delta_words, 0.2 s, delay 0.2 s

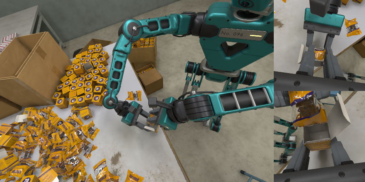R -42 578 211, 71 64 -29, -38 0 -93, 44. L -22 479 202, -59 77 24, 38 0 93, 22. Camera 1378, -14 81 56, 99 17 0

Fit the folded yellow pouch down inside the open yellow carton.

R right 0 tipaway 0 close 4 L left 1 down 13 cw 1 close 3
